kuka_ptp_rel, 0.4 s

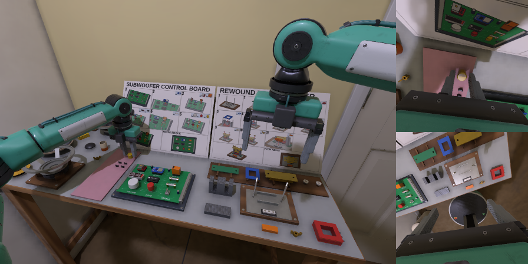R joints 117 17 -88 95 116 -98 80, 501 9 246, 0 0 -100, 0 -100 0, 110. L joints 79 69 -73 87 86 -96 27, 592 529 28, 0 -1 -100, 18 -98 1, 30. Torso joints 462. Base. Camera 139 37 478, 80 33 -50, 38 -92 0

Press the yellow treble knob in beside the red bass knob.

L: PTP_REL {A1 -0.38, A2 0.00, A3 -0.06, A4 -0.13, A5 -0.12, A6 0.44, A7 -0.14}
